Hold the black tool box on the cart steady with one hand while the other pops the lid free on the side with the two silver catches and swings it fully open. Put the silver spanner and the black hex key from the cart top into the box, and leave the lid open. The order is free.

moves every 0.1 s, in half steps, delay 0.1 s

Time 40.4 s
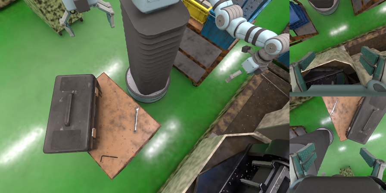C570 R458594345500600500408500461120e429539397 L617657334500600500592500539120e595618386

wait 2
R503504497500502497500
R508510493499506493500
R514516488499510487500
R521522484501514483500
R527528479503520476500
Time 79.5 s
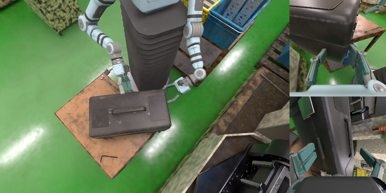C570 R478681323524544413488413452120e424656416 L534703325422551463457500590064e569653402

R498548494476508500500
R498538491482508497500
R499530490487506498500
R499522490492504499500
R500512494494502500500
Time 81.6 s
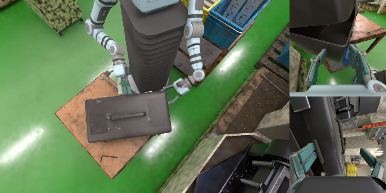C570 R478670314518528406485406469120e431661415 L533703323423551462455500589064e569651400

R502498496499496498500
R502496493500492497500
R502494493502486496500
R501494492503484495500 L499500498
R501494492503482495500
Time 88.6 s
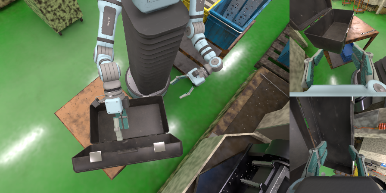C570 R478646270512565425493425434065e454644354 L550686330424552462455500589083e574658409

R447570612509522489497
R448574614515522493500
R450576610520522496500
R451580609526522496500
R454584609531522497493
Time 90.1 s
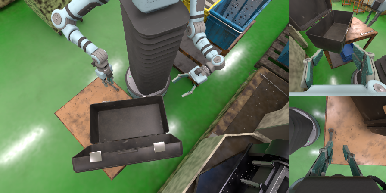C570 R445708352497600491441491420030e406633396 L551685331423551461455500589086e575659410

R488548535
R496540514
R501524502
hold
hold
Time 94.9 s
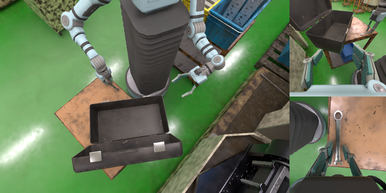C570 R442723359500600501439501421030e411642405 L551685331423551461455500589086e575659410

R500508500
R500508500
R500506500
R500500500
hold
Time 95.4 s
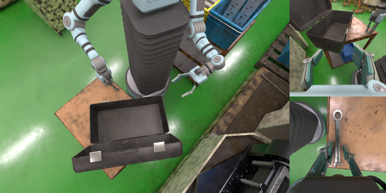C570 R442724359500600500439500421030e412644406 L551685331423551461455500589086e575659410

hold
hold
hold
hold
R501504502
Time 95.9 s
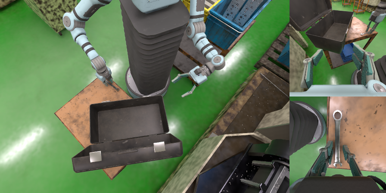C570 R442724359500600500439500421030e412644405 L551685331423551461455500589086e575659410

R501506502500500500470
hold
hold
hold
hold
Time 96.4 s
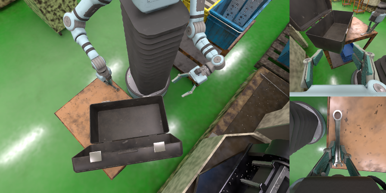C570 R442724359500600500439500421013e412644406 L551685331423551461455500589086e575659410

hold
R500502500
R500494500
R500478500
R500456500
R500444500
R501460502
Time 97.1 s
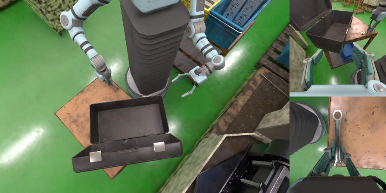C570 R442720359500600500439500421013e409639404 L551685331423551461455500589086e575659410

R498484501
hold
hold
R500480500
R502458496498498501500
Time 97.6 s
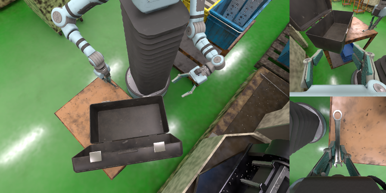C570 R442715359500600500439500421013e405633400 L551685331423551461455500589086e575659410

R513440478496492501500
R523434453493484504500
R535426422484476503500
R541424401479470503500
R545424387473466502500
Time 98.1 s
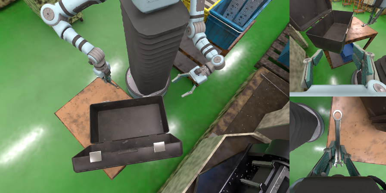C570 R445700350498600494447494415013e403621389 L551685331423551461455500589086e575659410

R545430381469466501500
R547440377467464499500
R547450372467462499500
R550468375472464501500
R553484380479466503500
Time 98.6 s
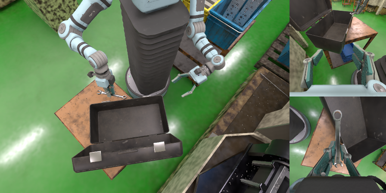C570 R456684320504596472475474407013e416639381 L551685331423551461455500589086e575659410

R556514396491468505500
R556542415505470509500
R555572444518474511500
R549590471526478515500
R540604492526484515500
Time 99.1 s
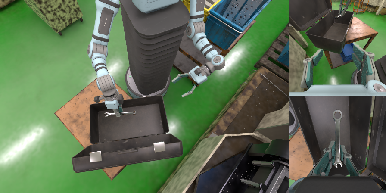C570 R469690296508596474502474403013e447652366 L551685331424551461455500589086e575659410

R530604501522488513500
R520592504512492508500
R510572505505496503500
R503552503
R501538502
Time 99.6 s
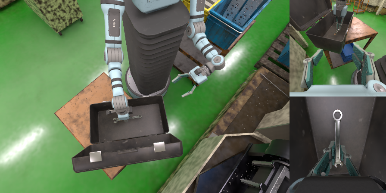C570 R476715295501600492513492401013e465651359 L551685331423551461455500589086e575659410

R503528500
R503522500
R501512502
R501504502498500501519
hold
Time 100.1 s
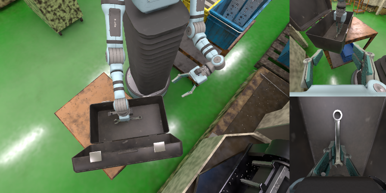C570 R476722295501600492513491401013e467650358 L551685331423551461455500589086e575659410

R500500500500500500500
hold
hold
hold
R501496502
R501478502
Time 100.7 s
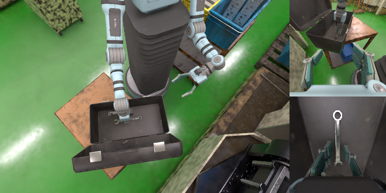C570 R476722295501600491513491401033e467650358 L551685331423551461455500589086e575659410

R498456501
R498432501
R500424503
R500448503
R498478501
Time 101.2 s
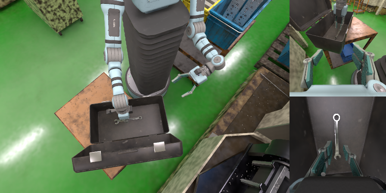C570 R476710295501600491513490401033e464652360 L551685331423551461455500589086e575659410

R500496500
hold
R500496500
R500478500
R500456500500500500503
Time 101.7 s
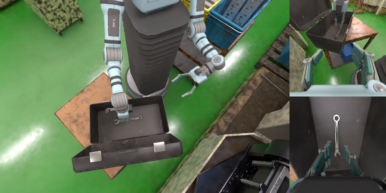C570 R476707295501600491513491401032e463652360 L551685331423551461455500589086e575659410

R501442504502508493500
R505438512504520486507
R508440522507532478500
R511444531510542475513
R514454544515548474500
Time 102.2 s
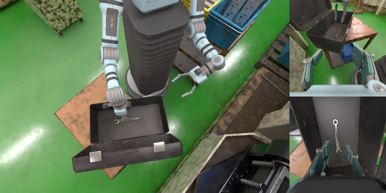C570 R477693298508599492500492400041e458650359 L551685331423551461455500589086e575659410

R517466554519550476514
R519482555521544479500
R520494554521540484504
R519502552521534487500
R518504551519532489500
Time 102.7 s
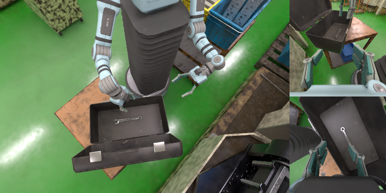C570 R481686310524597498461508408066e449652364 L551685331423551461455500589086e575659410

R515506545516528491500
R512506535513520494500
R509502519510512496500
R504500507
hold
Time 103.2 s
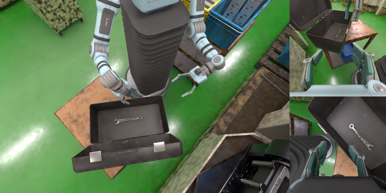C570 R484687319530595504444521420066e445654369 L551685331423551461455500589086e575659410

hold
R500516500
R500532500500500500497
R500544500
R500544500
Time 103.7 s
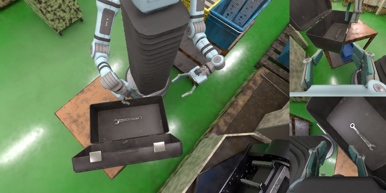C570 R485690319531595505443522421065e446655369 L551685331423551461455500589086e575659410

R498542501
R498534501
R500520500
R500508500
hold
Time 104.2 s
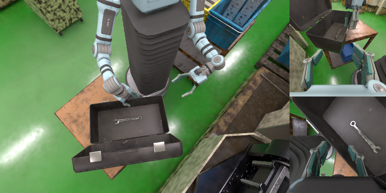C570 R484700319531595505443522421063e447657372 L551685331423551461455500589086e575659410

R500500500500500500469
hold
hold
hold
R498500501500500500500
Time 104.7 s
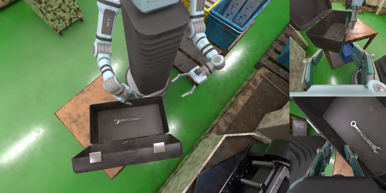C570 R485700319531595504444522420037e447657372 L551685331423551461455500589086e575659410

R498500501502502499492
R495500504
R479500513503512500504
R457500521503522500500
R438500530506532500500
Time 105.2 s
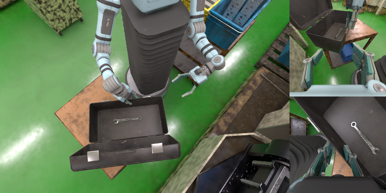C570 R484700320531595502444520420035e445657374 L552685331423551461455500589086e575659410

R427500532507540502500
R424500529507544502500
R426500524506544500500
R437498515506542500500
R446498507504542502500
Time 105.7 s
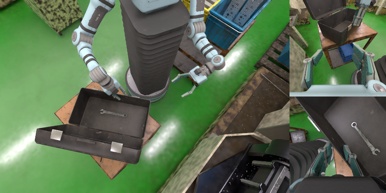C570 R467700327531595493422521441034e421647384 L551685331423551461455500589086e575659410

R453500498503544500500
R458500494503544500500
R464500486503542500500
R469500482503542500500
R472500477502542499500
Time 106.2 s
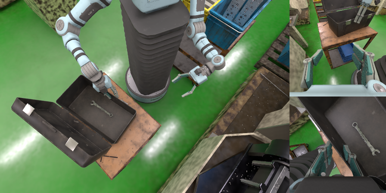C570 R455700326526595484406521473033e410635387 L551685331423551461455500589086e575659410

R474500473502542499500
R477498467502542499500
R480498465502542499500
R480500462500544497500
R479500460499542498500
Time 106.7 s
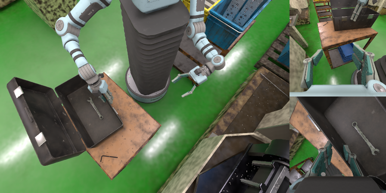C570 R449700318519595476403521507033e411636385 L551685331423551461455500589086e575659410

R479500457499542498500
R479500455499542498500
R479500452500542497500
R478500450497544497500
R478500450497542497500
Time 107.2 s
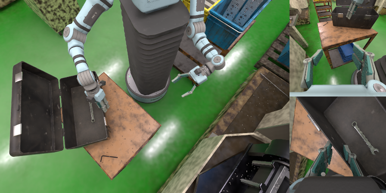C570 R443700307509595472411521541033e418642380 L551685331423551461455500589086e575659410

R478500453499540498500
R480500459499536498500
R485500471499528498500
R494500484
hold
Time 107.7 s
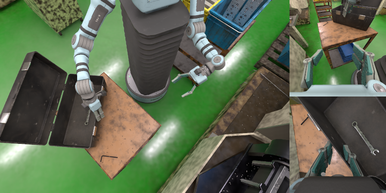C570 R437700296500595470429521567033e427645373 L551685331423551461455500589086e575659410

hold
R503500500499502498500
hold
R502500499499502498526
hold
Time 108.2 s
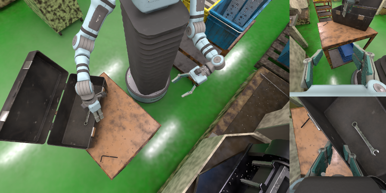C570 R437700296499595470430521568032e428646372 L551685331423551461455500589086e575659410

hold
R501498502
hold
hold
R498494501500500500506
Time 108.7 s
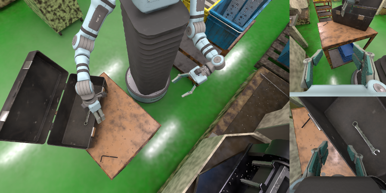C570 R437700295499595469430522568058e427646373 L551685331423551461455500589086e575659410

R499484498
R500466500
R500448500
R500434494498492504500
R500424479496478517500
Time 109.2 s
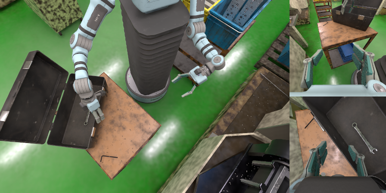C570 R437694296499595469430522568064e425643372 L551685331423551461455500589086e575659410

R503432463495464528495
R506448452495456536500
R508464448494454539481
R511470445496452541500
R511474445497452542478
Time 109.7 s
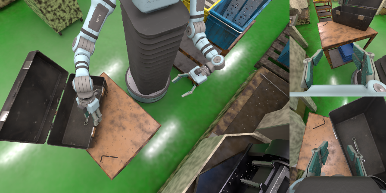C570 R438679287487592464410505544052e432642364 L551685331423551461455500589086e575659410

R512476444497452545500
R514476443497454545481
R517476443498452547500
R518478445501454547486
R520476443499454548500
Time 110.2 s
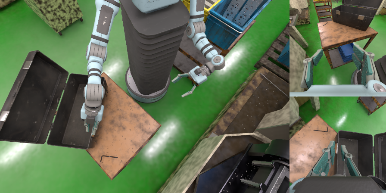C570 R441673272471584454405470504017e448642355 L551685331423551461455500589086e575659410

R520476443501456547490
R521476445501456547500
R520478453501462541500
R518480460500466537500
R515484466501470531500
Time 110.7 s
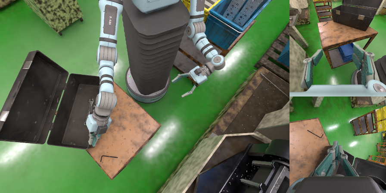C570 R445667259460572443428437471000e460639349 L551685331423551461455500589086e575659410

R515486468499474530500
R515484468501474531500
R515484468502474530500
R515486471501476526500
R512488477500480521500
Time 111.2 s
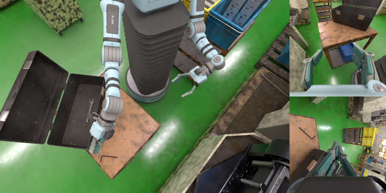C570 R449664250457562435456422455000e466636347 L551685331423551461455500589086e575659410

R508492485500486516500
hold
hold
hold
R501502502 L500502500
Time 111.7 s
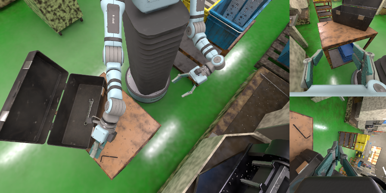C570 R450662247457557431470418451000e468635346 L551685331423551461455500589086e575659410

R501508502e498512501 L500510500e500510500
R500520500e498522501 L500520500e500522500
R498532501e500534500 L501532502e500534500
R500540500e500540500 L500540500e500540500
R500550500e500546500 L500550500e500544500
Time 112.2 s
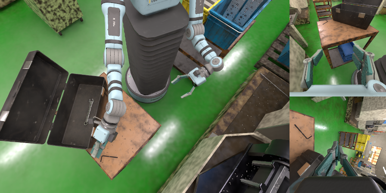C570 R450667247457557431470418451000e468639346 L551690331423551461455500589086e575662410

R500554500e500546500 L500554500e500546500
R500550500e500546500 L500548500e500546500
R500546500e500546500 L500546500e500546500
R500542500e500544500 L500544500e500546500
R500542500e500544500 L500544500e500544500
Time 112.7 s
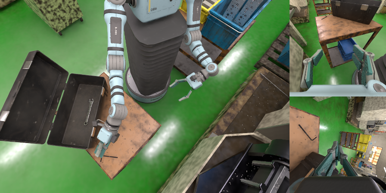C570 R450680247457557431470418451000e468650346 L551703331423551461455500589086e575674410

R501540502e500544500 L501540502e500544500
R501542502e500544500 L501542502e500544500
R500540500e500542500 L500540500e500542500
R500542500e500542500 L500542500e500544500
R500542500e500542500 L500542500e500544500
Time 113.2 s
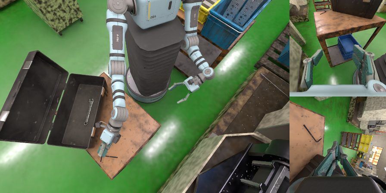C570 R450691247457557430470418451000e468662346 L551714331423551461455500589086e575685410

R500542500e500544500 L500542500e500544500
R500540500e500542500 L500540500e500544500
R500544500e500544500 L500544500e500544500
R500544500e500546500 L498544501e500546500
R500544500e500546500 L500546500e500546500
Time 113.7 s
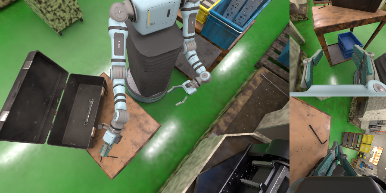C570 R450702247457557431470418451000e468673346 L551725331423551461455500589086e575696410

R500544500e500546500 L500546500e500546500
R501548502e500548500 L501546502e500546500
R501544502e500546500 L500542500e500546500
R500536500e500544500 L500536500e500544500
R500528500e499538498 L500528500e499540498
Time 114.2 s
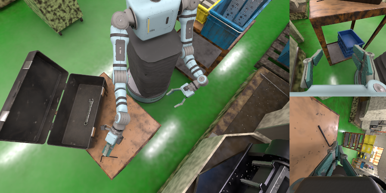C570 R450714247457557431470418451000e468685346 L551737331423551461455500589086e575708410

R500516500e499524498 L500516500e500526500
L498506501e500508500
hold
hold
hold
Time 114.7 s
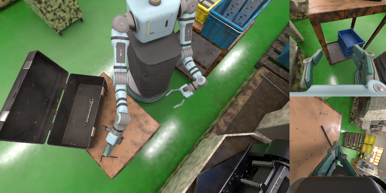C570 R450716247457557430470418451000e468690346 L551739331423551461455500589086e575713410

hold
R500502500
R497506500
R496508495
R496510495
R498510494
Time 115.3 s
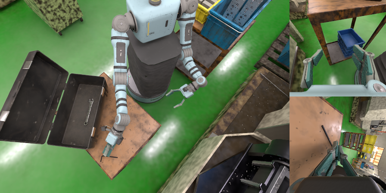C570 R450718246457557431470418451000e468689346 L551740331423551461455500589086e575713410

R496510495
R495510494
R496510495
R498510494
R497510497
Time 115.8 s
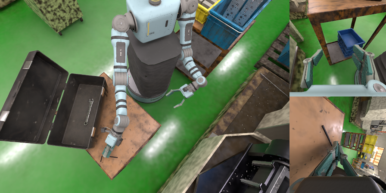C570 R449720245457557431470418451000e468687345 L551740331423551461455500589086e575713410

R497508497
R499510498
R500508500
R501508502
R500508500
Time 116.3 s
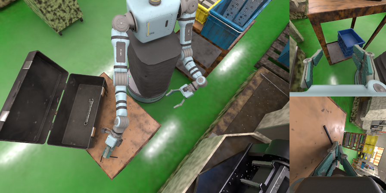C570 R448723244457557431470418451000e469685344 L551740331423551461455500589086e575713410

R500510500
R500510500
R500500500
hold
hold
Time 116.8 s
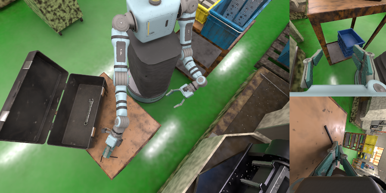C570 R449723244457557430470418452000e469685344 L551740331423551461455500589086e575713410

hold
hold
hold
R501502502
R502504506
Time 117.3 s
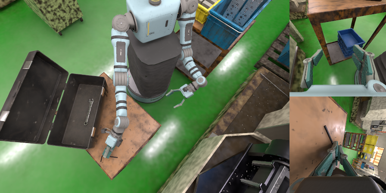C570 R448723244457557430470418451000e469685344 L551740331423551461455500589086e575713410

R505504512
R509506519
R514504525
R518506532
R520506535
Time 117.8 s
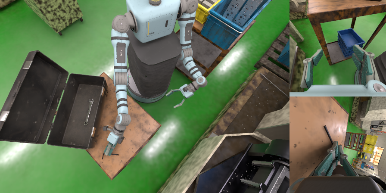C570 R451723248457557430470418452000e468692347 L551740331423551461455500589086e575713410

R519504537
R520506538
R520506535
R519506534
R516504531
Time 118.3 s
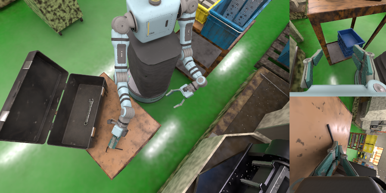C570 R456723258457557430470418452000e467702355 L551740331423551461455500589086e575713410

R512504524
R510502518
R510484518
R510466515
R506470510
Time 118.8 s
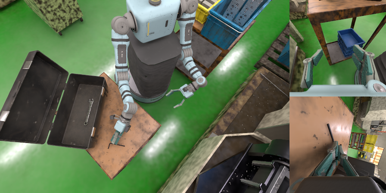C570 R459721263457557430470418452000e467706359 L551740331423551461455500589086e575713410

hold
hold
hold
R500494497499506490500
R502488496499514480513
